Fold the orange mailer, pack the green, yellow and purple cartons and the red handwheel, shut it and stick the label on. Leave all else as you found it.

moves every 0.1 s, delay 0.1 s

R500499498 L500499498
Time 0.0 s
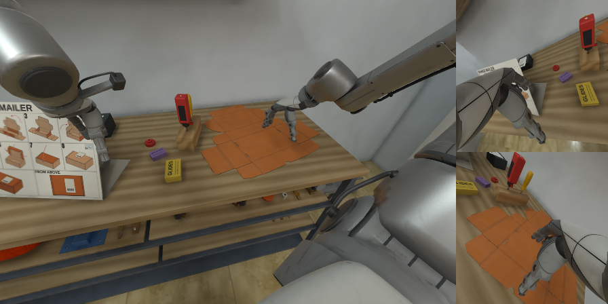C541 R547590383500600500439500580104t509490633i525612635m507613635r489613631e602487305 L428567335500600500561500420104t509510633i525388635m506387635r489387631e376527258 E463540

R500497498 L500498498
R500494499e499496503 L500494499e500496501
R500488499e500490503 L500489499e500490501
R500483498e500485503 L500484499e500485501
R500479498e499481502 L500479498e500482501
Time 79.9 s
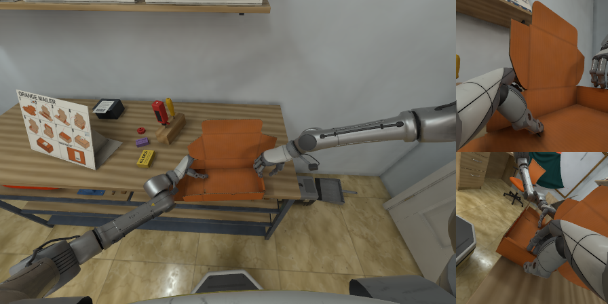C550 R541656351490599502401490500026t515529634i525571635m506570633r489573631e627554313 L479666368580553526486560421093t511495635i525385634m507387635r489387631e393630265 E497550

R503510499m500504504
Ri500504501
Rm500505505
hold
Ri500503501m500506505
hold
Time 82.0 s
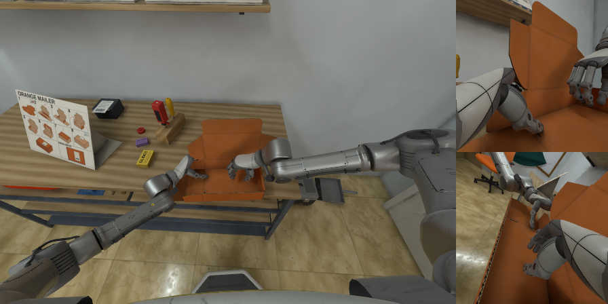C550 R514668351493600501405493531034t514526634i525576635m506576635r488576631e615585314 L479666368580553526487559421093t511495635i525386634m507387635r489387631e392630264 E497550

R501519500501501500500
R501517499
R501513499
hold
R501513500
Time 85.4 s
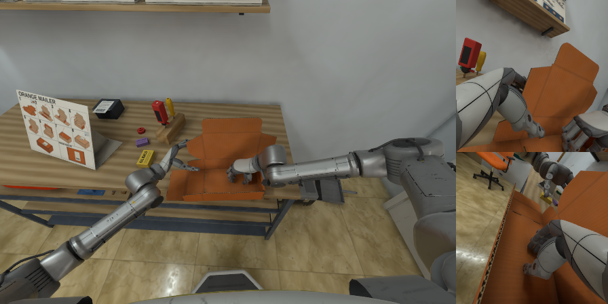C550 R514673352495600502405495531034t515526634i525576635m506576635r488576631e614588315 L469644366589538524509536407093t510502634i525389635m507396635r489395631e386629254 E497550

L492488507491503491500t500499500i500502500m500503500r500502500
L495492510491505493500t500497500i500505500m500505500r500505500
L495493512491506494500t501495500i500509500m500505500
L496494513491506493500i500510500m500505500r500505500
L496494514491505494500t501496500i500509500m500505500r500505500
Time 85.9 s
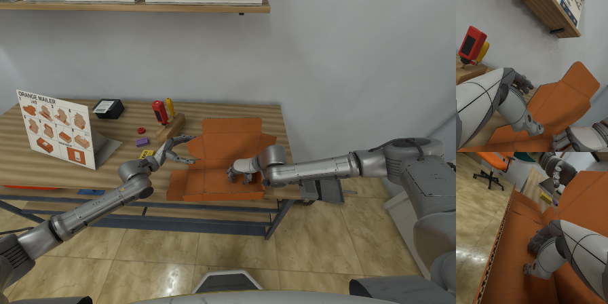C550 R514673352495600502405495531034t514526634i525576635m506576635r488576631e614588315 L465638370596526510505518402079t511496634i525400636m507402635r489401631e373611268 E497550

L496495516492504495500t501496500i500503500m500505500r500505500
L496495518494503497500t501495500i500503499m500505500r500505500
L496496521497502499500t501496500i500503500r500504500
L497497522t501495500i500504500m500504500r500504500
L497498523t500501500i500505500m500503500r500504500
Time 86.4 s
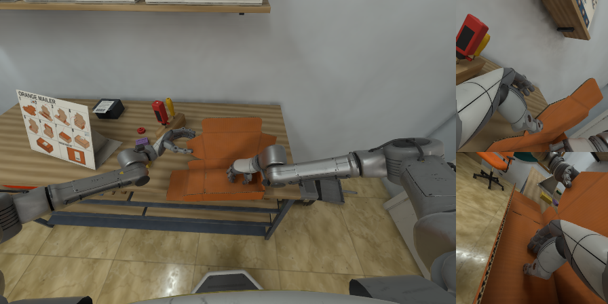C550 R514673352496600502405495531034t514526634i525576635m506576635r488576631e614588315 L463635379598521503501509400067t512491634i525407636m507409635r489408631e372596284 E497550

L496498520t500493500i500503500m500501500r500504500
L489500502t501482499i500508500m500503500
Rt500500501 L480502483t502469496i499514499m500507499
L474505480t502468493i499516498m500509498
L473505487t500479494
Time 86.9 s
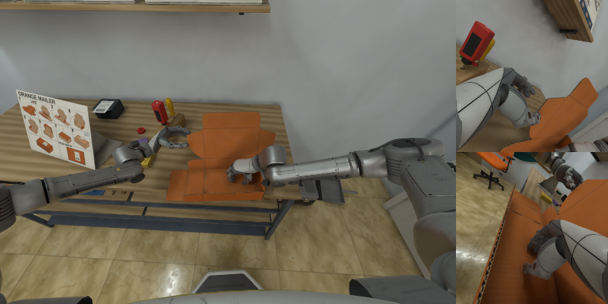C550 R514673352495600502405495531034t514526634i525576635m506576635r488576631e614588315 L457636379598521503502509400035t516469632i524420635m507415635r489412631e370593285 E497550

L475507494t501480493i499516496m500515498r500504500
L477508497t497517506i501496502m500498502r500501500
L482509497503501502500t496517507i501496502m500498502r500504500
L486509497506501504500t497514506i501497503m500499502r500505500
L493506498t500500501
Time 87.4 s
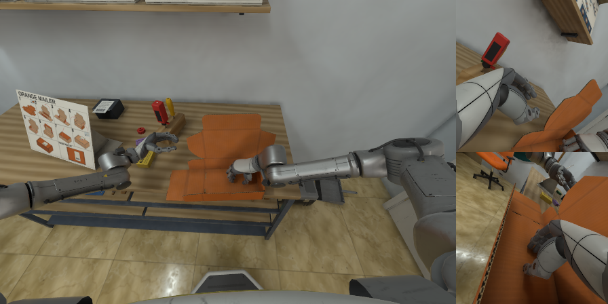C550 R514673352495600502405495531035t514525634i525576635m506576635r488576631e614588315 L444640376597524504501513401029t515469634i524427635m507421635r489417631e366589281 E497550

Lt501496500i500505500m500505500r500505500
Rt500501500 Lt501496500i500506500m500506500r500505500
Li500506500m500505500r500505500
Lt500498500i500506500m500505500r500505500
Lt500497500i500507499m500506499r500505500
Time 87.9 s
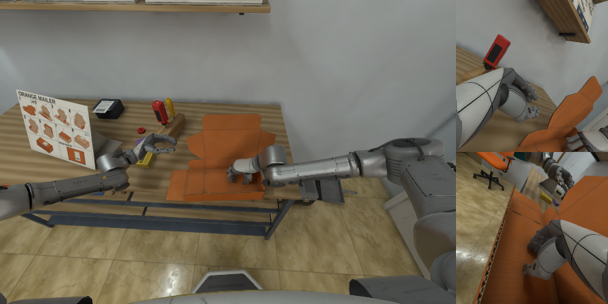C550 R514673352495600502405495531035t514526634i525576635m506576635r488576631e614588315 L443641376597524504500514401016t516464634i524435636m507429636r489424631e366589281 E497550

L501500501i500506500m500506500r500505500
Rt500501501 L501500502t500497500i500506500m500505500r500505500
Lt501497500i500505500m500505500r500505500
Lt501497500i500504499m500505500r500505500
Lt501497500m500505500r500505500
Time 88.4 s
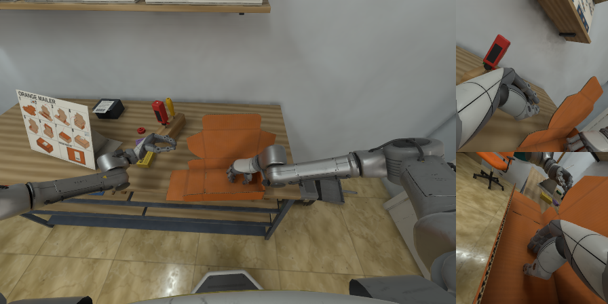C550 R514673352495600502405495531035t514526634i525576635m506576635r488576631e614588315 L443641376597524504500514401002t517459634i525444635m507439635r489433631e366589282 E497550

Lt501497500i500501500m500505500r500505500
L500501499504501502500t501496500m500505500r500505500
L499503499510502506500r500505500
L499504498513503509500t501491497i499506498m500503499r500506500
L499504498515503510500t502478491i497513495m499506497r500506500
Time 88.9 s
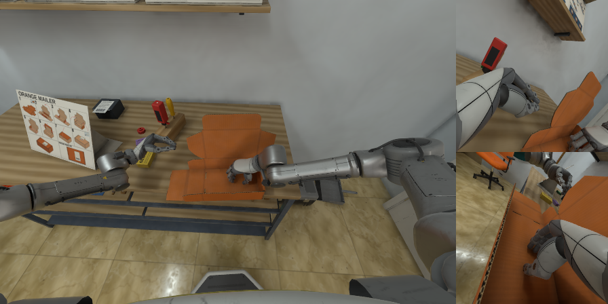C550 R514673352495600502405495531035t514526634i525576635m506576635r488576631e614588315 L443642376595529504497523403000t517456634i525444636m507445635r489440631e366590281 E497550

L499505498515503510500t503475489i497515493m499507496
L499506497515503510500t501485494i498510496m500504498
L500506497515503510500t501496498i498505498m501500500
L500506498515503510500t500501500i498501500m500498501
L501506497515503510500i499502499
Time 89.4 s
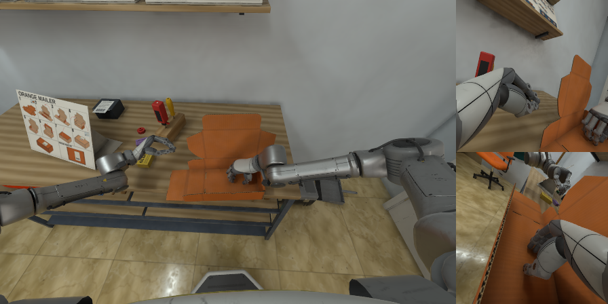C550 R514673352495600502405495531035t514526634i525576635m506576635r488576631e614588315 L442646375588547511484550415000t518454633i525444636m507446635r489445631e367593279 E497550

L501506497515503509500
L501507497515503509500t500499499
L500507497515503510500
L501507497515503510500
L501507497515503510500
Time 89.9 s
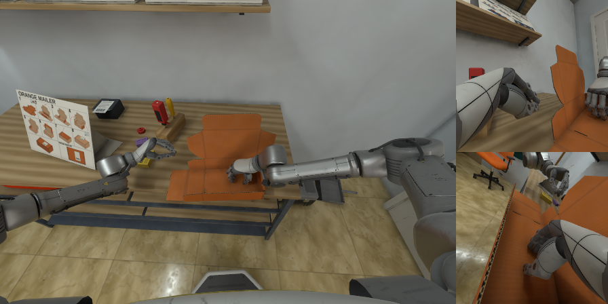C550 R514673352495600502405495531034t514526634i525576635m506576635r488576631e614588315 L441649373580557520470566431000t518455633i526445636m506446635r489445631e368596278 E497550

L501507497515503510500
L501507497515503510500
Rt500502501 L501507497514503509500
L502507498514503509500
L503510499514502509500
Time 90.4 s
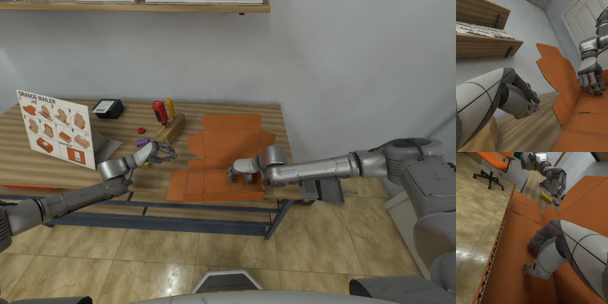C550 R514673352495600502405495531034t514526634i525576635m506576635r488576631e614588315 L441654372570563533454575453000t518455633i526445636m506445635r489445631e369600276 E497550

L505516499512502508500e507509502
L511524502508502506500t500498500
L521532508
L530530510
L536518509
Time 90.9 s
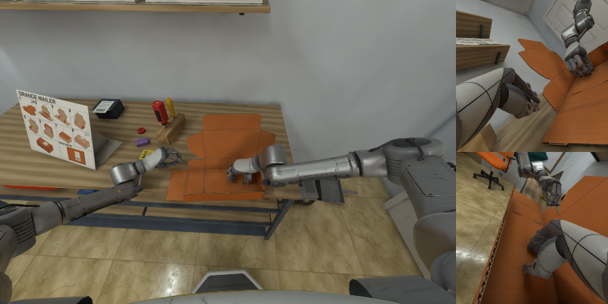C550 R514673352496600502405495531034t514526635i525576635m506576635r488576631e614588315 L450667375565564540445577466000t518455634i526445636m506445635r489445631e378609280 E497550

L529506505t500497499
Rt500501500 L514501502
Li499503499
hold
L500500500
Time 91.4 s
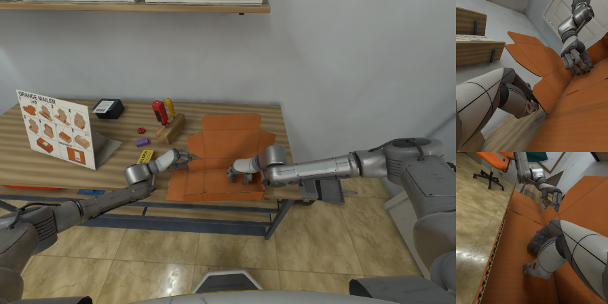C550 R514673352495600502405495531034t514526634i525576635m506576635r488576631e614588315 L457669376565564540445576466000t518455634i525444636m506445635r489445631e382612281 E497550

hold
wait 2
L499498484
L499496468
L504496462
L512497465
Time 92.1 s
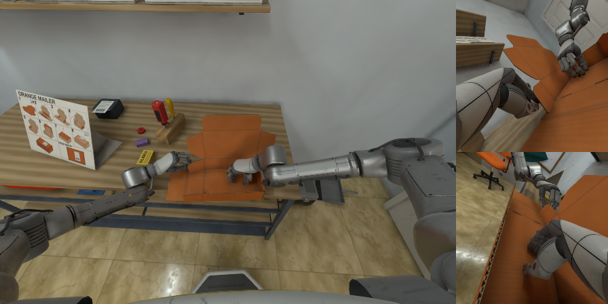C550 R514673352495600502405495531034t515526634i525576635m506576635r488576631e614588314 L457668370564565540445576466000t518455634i525444636m506445635r489445631e378612275 E497550

L522498472
L530498478
L535498487
L537499496
L538500505t500498499
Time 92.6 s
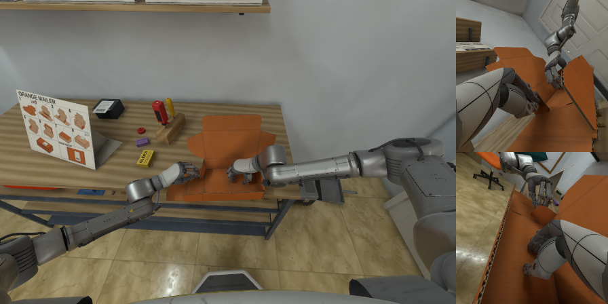C550 R514673352495600502405495531034t515526634i525576635m506576635r488576631e614588315 L469667356565565541445576466000t518455634i525445635m506445635r489445631e378618264 E497550

L537500512
L533500518i500502499
L527501521
L516501516
hold
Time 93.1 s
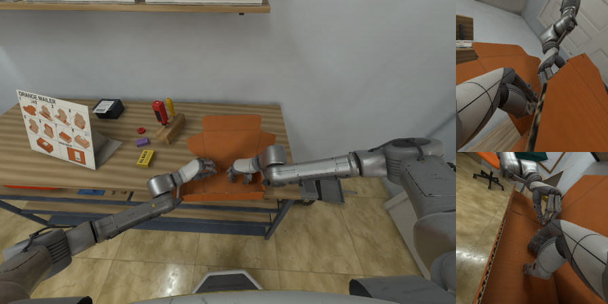C550 R514673352495600502405495531034t515526634i525576635m506576635r488576631e614588315 L487667363565564540445576466000t518455633i526445635m506445635r489447631e390625272 E497550

L500501501
L498500498
L490495487500500500500
L481489476
L473476474
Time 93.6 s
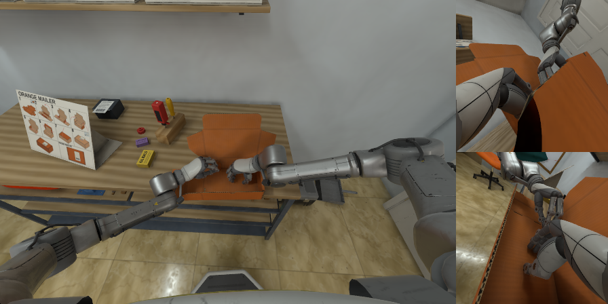C550 R514673352495600502405495531033t515527634i525576635m506576635r488576631e614588314 L485665360565565541445576466000t518455633i526445635m506445635r489446631e386624267 E497550

Rt500499501 L470467477500501500500
L471469472499504503500
L474477462498509506500t500497500i498503499
L477485455498512507500t500497500
L478490452497513508500i499503499
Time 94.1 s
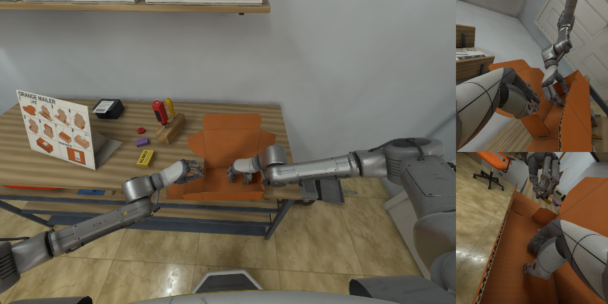C550 R514673353495600502405495531033t515527634i525576635m506576635r488576631e614588315 L472653346563568537440573468000t518455634i526445635m506445635r489445631e370611260 E497550

L480496450497513509500t500497499
Rt500499501 L482503451497512509500t500497499
L488519457498508505500t500497499m500501500
L493534465t500498499i499503499
L496541483499502500500e506515496
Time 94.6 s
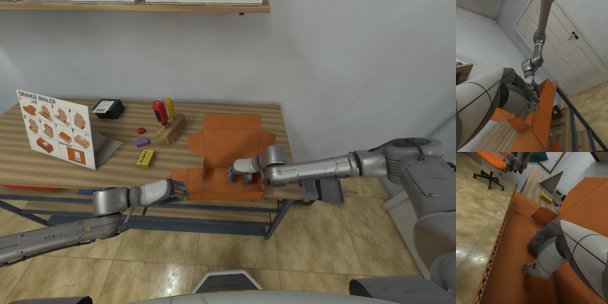C550 R514673353495600502405495531034t515526634i525576635m506576635r488576631e614588315 L462654321559578523425563479000t518455634i525444636m506445635r489445631e356592255 E497550

L497538501
L499523507
hold
hold
hold
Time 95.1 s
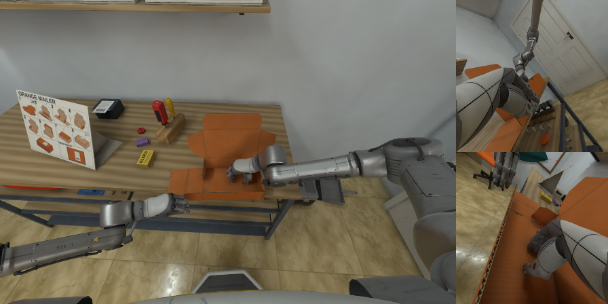C550 R514673352495600502405495531034t515526634i525576635m506576635r488576631e614588315 L461668317559578521425563480000t518455634i525444636m506446635r489445631e360598255 E497550

hold
hold
hold
Rt500499501 L498500515
L496499530
L500497537
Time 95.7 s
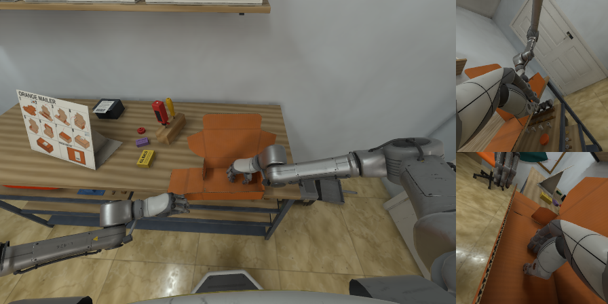C550 R514673353495600502405495531034t515526634i525576635m506576635r488576631e614588315 L460668320559578521425562480000t518455634i525444636m506446635r489445631e360598257 E497550

L507498536
L517498531
L524497527
L529498522
L532499517
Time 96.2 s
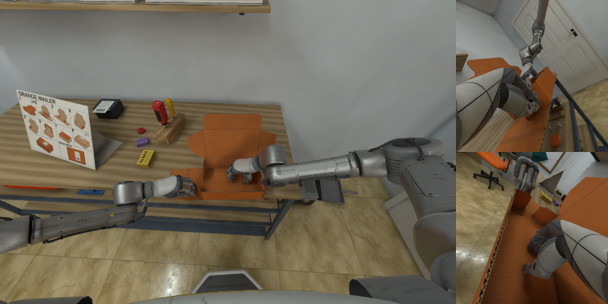C550 R514673353495600502405495531034t515526634i525576635m506576635r488576631e614588315 L467667338559578521425563480000t518455634i525445636m506446635r489446631e368601273 E497550

L535499508
L535500499
L533500488
L527501480
L516501485
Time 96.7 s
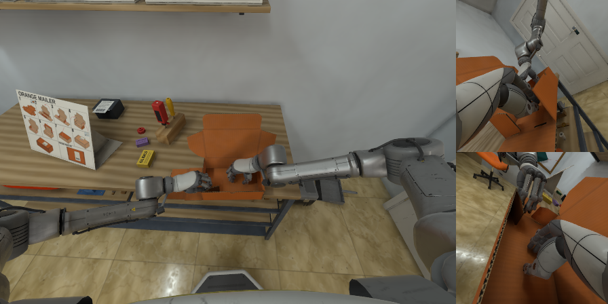C550 R514673352495600502405495531034t515526634i525576635m506576635r488576631e614588315 L484667338559578521424562480000t518456634i525445635m506446635r489445631e375609275 E497550

Lt502492497i499505498m500501499
Rt500498501 L502500498t504479491i498511495m500505497
L500499500t504467484i496518491m500508495
L490494507t504468484
L479486515t503470484
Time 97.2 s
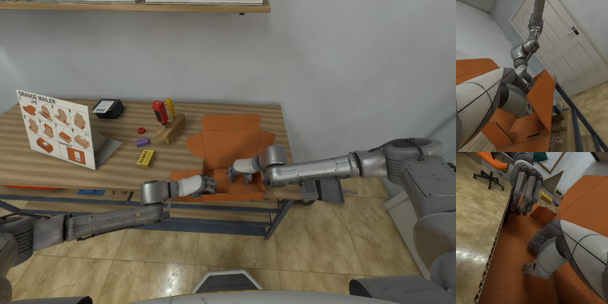C550 R514673352495600502405495531034t515526634i525576635m506576635r488576631e614588315 L487667336559578521425562480000t518453633i525446635m506448634r489445631e375610274 E497550

L471474516t503471484i496521490
L469465512500499501500t503472485i496520490r500499500
L472468504498496503500t500488493i499507496m500495500r499490502
L477475498496493505500t495519502i502483501m501474503r499473502
L481484496494490507500t493539503i501466501m501461503r500470500
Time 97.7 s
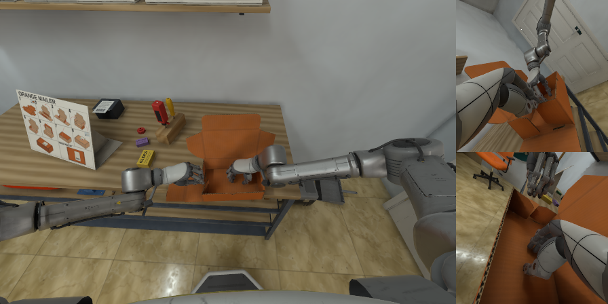C550 R514673352495600502405495531034t515526634i525576635m506576635r488576631e614588315 L473654342557579522424561477000t519450632i526444636m507446634r489442632e366595275 E497550

L484491495493488509500t494536503i500467500m499472501r500472498
L485495495493487510500t496526500i498478499m499484499
L485495495493486510500i498491499m499493499r500492499
L485496494493486510500
L485497495493487510500t500502499
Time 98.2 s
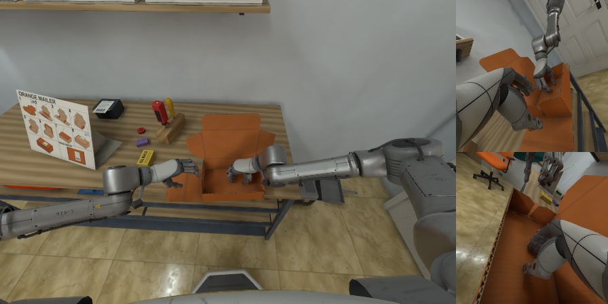C550 R514673352495600502405495531034t515526634i525576635m506576635r488576631e614588315 L463649339538590522423544453068t512491635i525406636m507408636r488406631e359588267 E497550

L486498495493487510500
L487500495493486510500
L487501494494486506500
L488503495495488501500
L493503496497493499500
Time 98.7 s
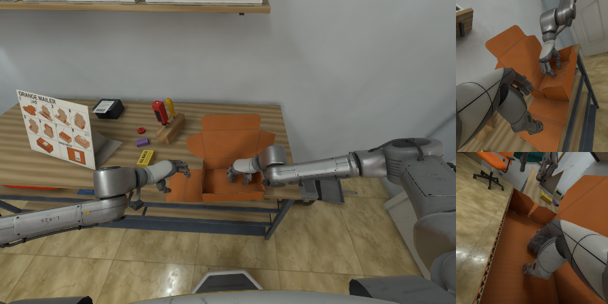C550 R514673352495600502405495531034t515526634i525576635m506576635r488576631e614588315 L454649336519597517433525430071t511493634i525405636m507406636r489405631e357587263 E497550

hold
hold
L501500501
L500500500499499500500
L495503498498494495500
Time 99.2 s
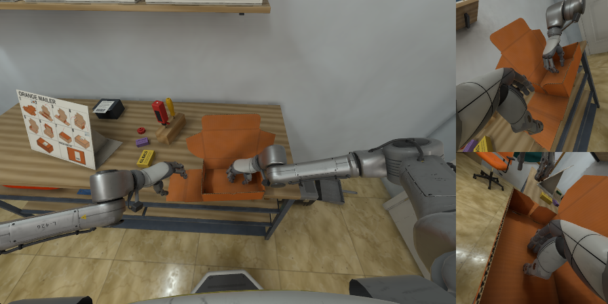C550 R514673352495600502405495531034t515526634i525576635m506576635r488576631e614588315 L452649335519597515438524425071t511493634i525405636m507406636r489405631e356588260 E497550

L490506496497490490500
L488508493497488487500
L489509493497487487500
L489511493496487487500
L489512493496487487500
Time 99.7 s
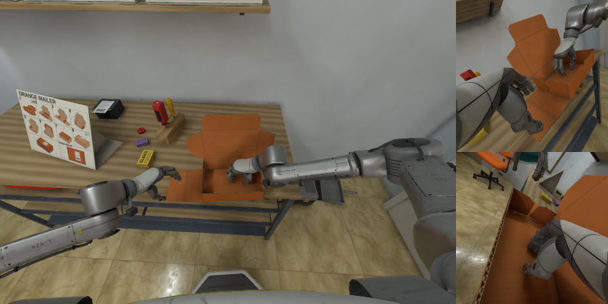C550 R514673353495600502405495531034t515526634i525576635m506576635r488576631e614588315 L447653332534593515459529414071t511493634i525405636m507406636r489405631e357595247 E497550

L490512493497487487500
L490513493497487488500
L490513492496487488500
L490513492496487487500
L490512493497487487500
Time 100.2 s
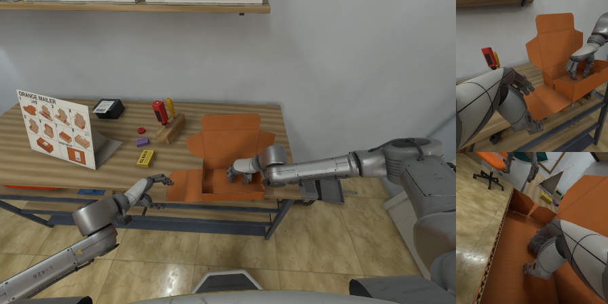C550 R514673353495600502405495531034t515526634i525576635m506576635r488576631e614588315 L441659328554582519490528405071t511493634i525405636m507406636r489405631e364609223 E497550

L490512493497487488500
L490513492496487488500
L490513492496487487500
L490512492497487487500
L490512492497486488500
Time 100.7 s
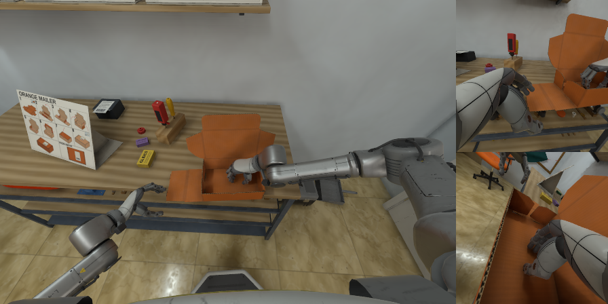C550 R514673353495600502405495531034t515526634i525576635m506576635r488576631e614588315 L436665325565571527516522404071t511493634i525405636m507406636r489405631e373616210 E497550

L491512492496486488500
L491513492496487487500
L492514493497487487500
L494514494497487488500
L496519496496489490500
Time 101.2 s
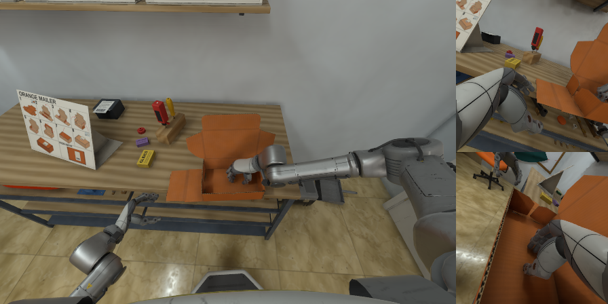C550 R514673353495600502405495531034t515526634i525576635m506576635r488576631e614588315 L431671321573556540543508410071t511493634i525405636m507406636r489405631e388624196 E497550

L500525499497491492500
L510534504499495495500
L520538510
L529524514
L531506514
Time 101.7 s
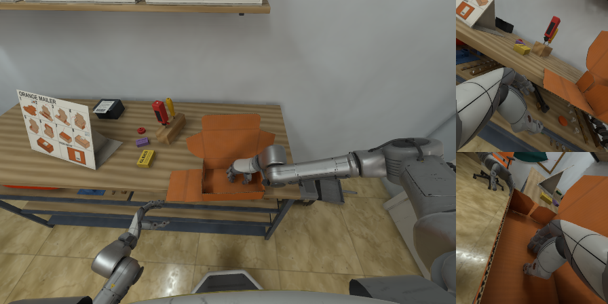C550 R514673353495600502405495531034t515526634i525576635m506576635r488576631e614588315 L436686323574549546552501415071t511493634i525405636m507406636r489405631e403633196 E497550

L521498508
L508498503
hold
hold
Rt499497501
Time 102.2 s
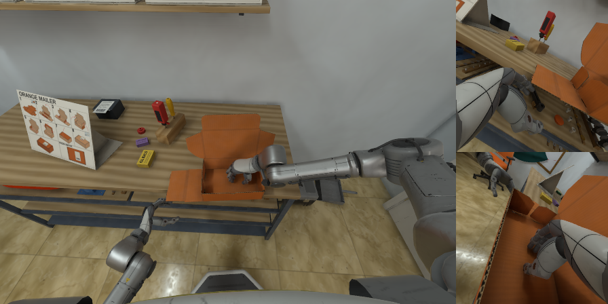C550 R514673353495600502405495531034t515526634i525576635m506576635r488576631e614588315 L443686326574550546553501415071t511493634i525405636m507406636r489405631e411638198 E497550

hold
hold
L503486497500498502500
L505471494500497504500m500499500r500499500
L509465496501496508500
L513466499502495512500t500501501i500499500m500498500r500498500e536504487
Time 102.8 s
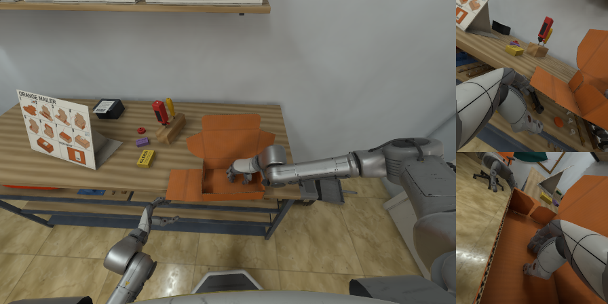C550 R514673353495600502405495531034t515526634i525576635m506576635r488576631e614588315 L445677324568554549556505417072t511493634i525405636m507405636r489404631e417638193 E497550

L517468501503494514500r500499500
L520470503504493515500t500501500i501499500r500499500
L523474503504493516500r500499500
L525479503503494515500
L517488502502496509500e526500501
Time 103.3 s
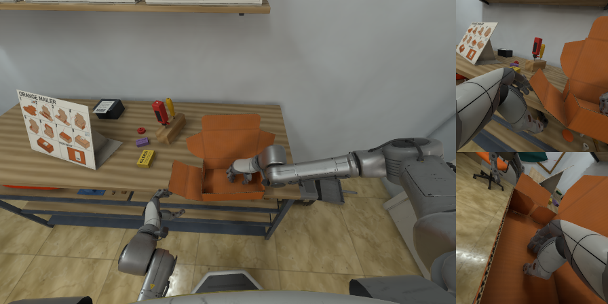C550 R514674353495600502405495531034t515526634i525576635m506576635r488576631e614588315 L453663325547566558561523424075t511494634i525403636m507404636r488403631e441640190 E497550

L507496502e484502502
Le461502503
Le455501506
Rt499496501 Le453500508
L501500501e451499512
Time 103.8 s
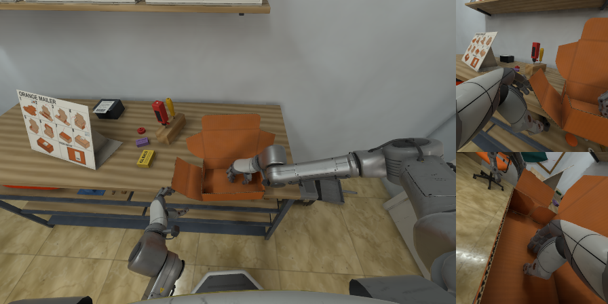C550 R514673353495600502405495531034t515526634i525576635m506576635r488576631e614588315 L456661325542568561562527426075t511494634i525403636m507404636r488403631e436640191 E497550

L503499501500500501500t500501500m500499500e455498514
L512494502501498507500e486502513
L522490502502495513500t500502500i500499499m500498500r500499500e522508509
L530489503502493515500e535510509
L533491504502494515500t500501500e526510517
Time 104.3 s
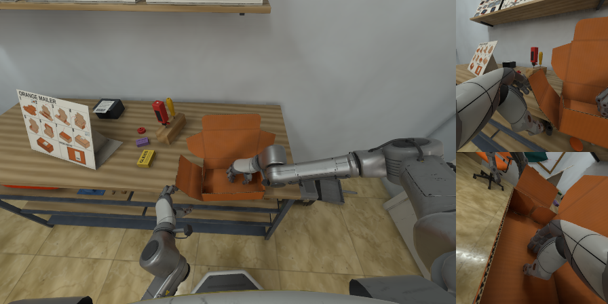C550 R514673353495600502405495531035t514525634i525576635m506576635r488576631e614588315 L461658326530571564562536431077t511496634i525402635m507402636r488402631e426641196 E497550

L533494505503495514500e515510523
L529497505504496513500t500498500i500503501m500502500r500502500e508509525
L520499505505499509500t500497500i500505501m500501500e498506521
L511500505505502505500t500490500i500509501m500502500r500506500e487503516
L505501505506503504500t501481499i500513500m500505499e484502512
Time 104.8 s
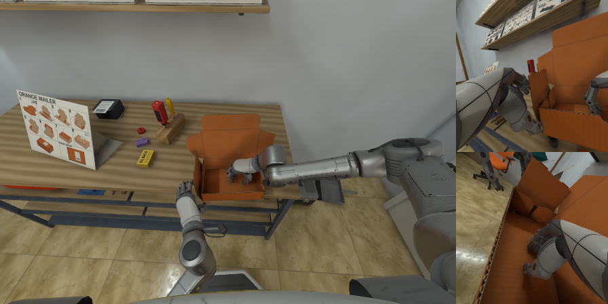C550 R513674353495600502405495531034t515527634i525576635m506576635r488576631e613588315 L474656328509569572557556439072t512492634i524405635m507403636r489405631e431646208 E497550

L504501505506505504500t501472497i499517499m500508499
L505501505503509505500t499506500i500498500m500502500r500499500
L506500505499514506500i501492500
L506499506498516506500t497517501i501489500
L506499506498517506500i501494500
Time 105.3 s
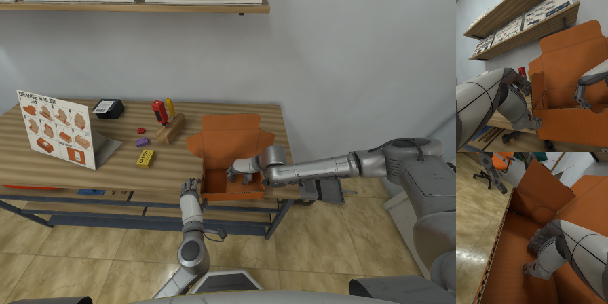C550 R514673353495600502405495531034t515526634i525576635m506576635r488576631e613588315 L477656331515567573541563434065t512489634i524407635m507407635r489407631e424646212 E497550

L505500506496516507500
Rt499497502 L505500507494515507500i502499500
L505501507492514507500i502501500
L505501507490513507500i502502500
L505502506489513508500i502503501e474493534
